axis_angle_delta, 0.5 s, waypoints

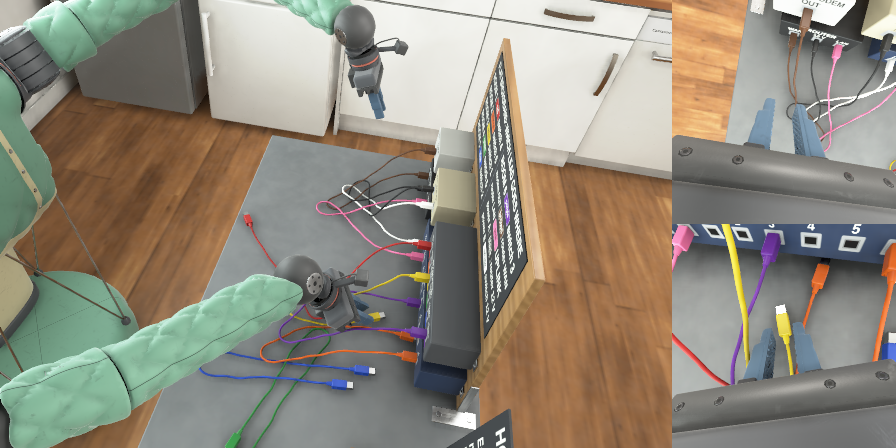R 960 -37 31, 59 33 -73, 49 -87 -1, 22. L 888 415 213, 39 2 -92, 6 -100 0, 22. Camera 968 -635 902, -10 68 -72, 97 23 8

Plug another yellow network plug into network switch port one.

right position: 1.1 0.7 -1.4; rotation: 0.13 -0.89 -0.44 0.2
left position: 0.0 0.0 0.0; rotation: -0.36 0.54 0.76 0.1
